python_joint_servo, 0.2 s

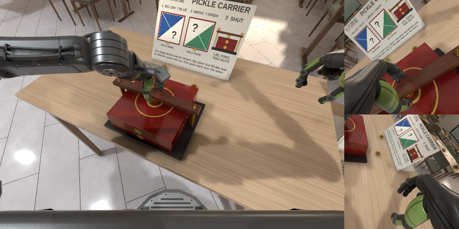R joints 103 95 -79 123 97 -74 7, 369 -368 218, 0 -1 -100, 93 38 0, 47, tips 15 16 124, 24 78 125, 6 78 125, -10 40 66, -21 39 59. L joints 99 40 -94 123 65 -69 65, 435 57 138, -1 -1 -100, -91 42 1, 45, tips 15 -16 124, 24 -77 126, 6 -76 126, -10 -42 59, -22 -40 53. Torso joints 366. Base. Head 0 55. Camera 93 -2 504, 57 0 -82, 0 -100 0
right.servo_j([1.798, 1.659, -1.375, 2.142, 1.700, -1.295, 0.129])
right.gripper.move(0.047)
right.move_thumb(0.015, 0.016, 0.124)
right.move_index(0.024, 0.078, 0.125)
right.move_middle(0.006, 0.078, 0.125)
right.move_ring(-0.010, 0.040, 0.066)
right.move_little(-0.021, 0.039, 0.059)
left.servo_j([1.736, 0.689, -1.646, 2.149, 1.127, -1.206, 1.140])
left.gripper.move(0.045)
left.move_thumb(0.015, -0.016, 0.124)
left.move_index(0.024, -0.077, 0.126)
left.move_middle(0.006, -0.076, 0.126)
left.move_ring(-0.010, -0.042, 0.059)
left.move_little(-0.022, -0.040, 0.053)
torso.move(0.366)
base.move(0.000, 0.000, 0.000)
head.move(0.000, 0.961)

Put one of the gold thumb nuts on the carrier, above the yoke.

right.move_ring(-0.010, 0.040, 0.065)
left.gripper.move(0.048)
left.move_middle(0.006, -0.078, 0.126)
left.move_ring(-0.010, -0.041, 0.064)
left.move_little(-0.021, -0.040, 0.057)
